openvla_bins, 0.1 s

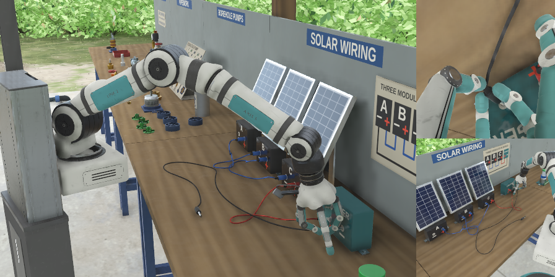R 302 237 1411, 27 89 36, 93 -34 15, 13, tips 0 -12 142, 91 -30 144, 14 9 143, -12 8 143, -91 -30 144. Base. Camera 719, -3 -95 -31

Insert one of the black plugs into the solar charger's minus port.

129 129 128 128 128 127 0 128 129 128 128 128 128 128 128 128 128 128 128 128 128 128 128 128 128
